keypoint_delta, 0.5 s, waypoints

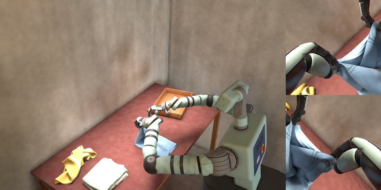R 36 993 1435, -38 93 5, -84 -36 41, 0, tips 13 37 102, 17 48 105, 3 49 104. L -41 992 1325, -18 93 34, 67 36 -65, 0, tips 13 -35 103, 16 -48 105, 3 -47 105. Base. Camera 1151, -1 50 87, 100 2 0

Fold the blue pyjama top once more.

R542512473480492510482489509t502515493i500485494m500494497 L539512470484492516485489515t502483492i501514494m500507497 B500500500
